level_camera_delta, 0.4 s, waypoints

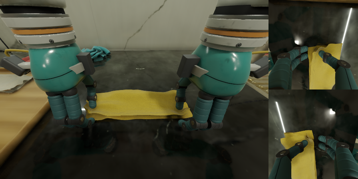R 116 180 119, 1 100 -3, 0 -3 -100, 28, tips 0 -23 145, 12 22 147, -12 22 147. L -108 180 123, 0 100 -5, 0 5 100, 28, tips 0 23 145, 12 -22 147, -12 -22 147. Base. Head 0 42. Camera 1052, 0 67 74, 100 0 0

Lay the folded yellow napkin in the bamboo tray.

R500501500500500500501t500500500i500501500m500500500 L500502499500500500501t500500500i500499500m500499500 B500500500
